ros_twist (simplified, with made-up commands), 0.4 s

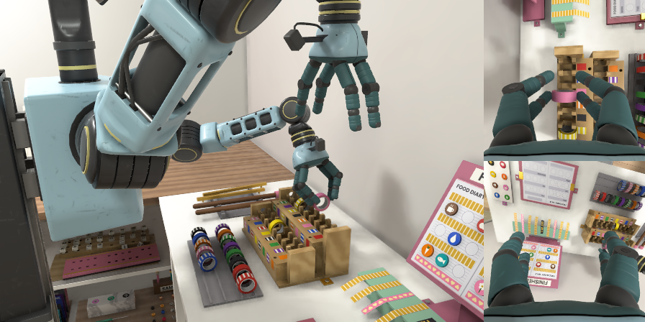R 392 -268 416, 0 0 -100, 0 100 0, 112, tips 19 -66 131, 19 66 131, -19 66 131, -19 -66 131. L 546 -63 165, 2 -51 -86, -97 20 -14, 29, tips 19 23 130, 19 -22 130, -19 -27 131, -19 27 131. Base. Camera -15 -735 532, 44 85 -30, 88 -47 -3

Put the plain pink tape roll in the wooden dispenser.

right_twist: {linear: {x: 0.000, y: 0.000, z: 0.000}, angular: {x: 0.00, y: 0.00, z: 0.00}}
right_gripper: {position: 0.112}
right_thumb: {thumb_x: 0.000, thumb_y: 0.000, thumb_z: 0.000}
right_index: {index_x: 0.000, index_y: 0.000, index_z: 0.000}
right_middle: {middle_x: 0.000, middle_y: 0.000, middle_z: 0.000}
right_ring: {ring_x: 0.000, ring_y: 0.000, ring_z: 0.000}
left_twist: {linear: {x: 0.003, y: 0.002, z: -0.075}, angular: {x: -0.03, y: -0.01, z: 0.00}}
left_gripper: {position: 0.029}
left_thumb: {thumb_x: 0.000, thumb_y: 0.000, thumb_z: 0.000}
left_index: {index_x: 0.000, index_y: 0.000, index_z: 0.000}
left_middle: {middle_x: 0.000, middle_y: 0.000, middle_z: 0.000}
left_ring: {ring_x: 0.000, ring_y: 0.000, ring_z: 0.000}
cmd_vel: {linear: {x: 0.000, y: 0.000}, angular: {z: 0.000}}
